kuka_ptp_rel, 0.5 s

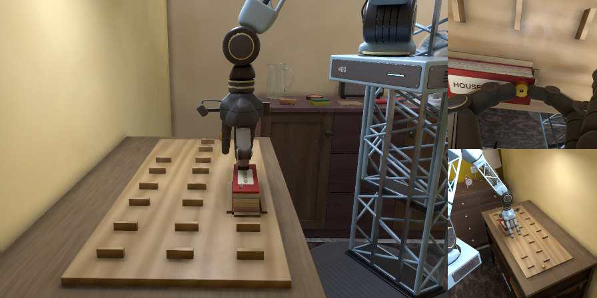R joints -36 46 -30 118 46 29 83, 615 112 70, -1 0 -100, -37 -93 0, 15, tips 0 -21 157, 30 115 165, 0 17 159, -30 114 165. Torso joints 573. Base. Camera 1015 879 367, -40 -87 -28, -91 42 0

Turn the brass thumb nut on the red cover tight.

PTP_REL {A1 -1.46, A2 0.75, A3 -1.94, A4 -0.03, A5 2.50, A6 1.17, A7 8.03}
GRIP(0.4)
SET_index({index_x 0.0, index_y -12.0, index_z 7.2})
SET_ring({ring_x 0.0, ring_y -12.5, ring_z 7.7})
